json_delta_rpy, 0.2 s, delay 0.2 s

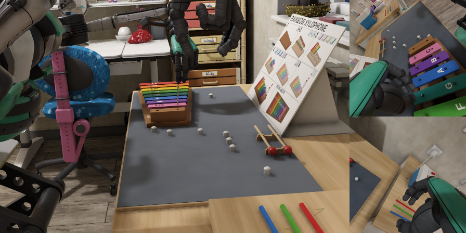R 505 -261 299, 0 0 -100, 100 0 0, 36, tips 15 21 124, 24 73 125, 6 72 125, -10 40 66, -21 39 60. L 497 439 100, 0 -4 -100, -16 99 -4, 4, tips 15 -38 124, 24 -57 125, 6 -58 125, -10 -41 63, -21 -40 57. Camera 434 -939 403, 3 96 -29, 100 -4 -5

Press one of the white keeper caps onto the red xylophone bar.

{"right": {"position": {"x": 0.1, "y": 0.1, "z": 0.0}}, "left": {"position": {"x": 32.7, "y": 26.6, "z": -11.2}, "rotation": {"roll": 1.0, "pitch": 0.0, "yaw": 6.7}, "grip": 0.25}}
